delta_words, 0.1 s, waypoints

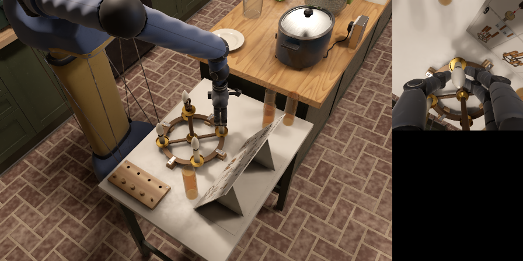R 32 1126 1010, 1 100 0, -4 0 -100, 23, tips 0 -24 177, 15 23 178, -15 20 178. Base. Camera 1255, -5 77 64, 100 7 0

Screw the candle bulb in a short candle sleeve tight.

R right 0 cw 15 close 16t500506498i500497499m500498500 B500501500
